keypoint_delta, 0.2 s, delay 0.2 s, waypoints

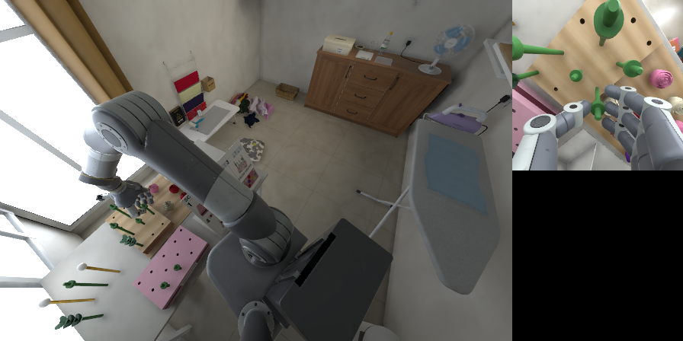R -532 757 321, 0 100 0, -22 0 98, 20, tips 0 -22 175, 30 19 177, 0 21 178, -30 19 177. Base. Camera 1696, 0 82 57, 100 0 0

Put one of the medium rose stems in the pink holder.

R500485499497500517503500487t500501500i500501500m500496499r500501500 B500500500
